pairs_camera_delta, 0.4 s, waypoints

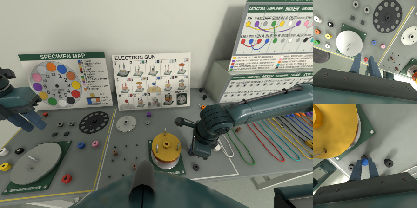R 146 179 434, -2 67 74, 30 -70 64, 20. L -368 66 333, 0 74 68, 97 -16 18, 23. Base. Camera 464, 0 -74 -68

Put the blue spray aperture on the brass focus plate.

R: position x=-13 y=-64 z=-60 rotation rx=-1.9 ry=+0.8 rz=-0.2 grip=-20 | L: position x=+0 y=+0 z=+0
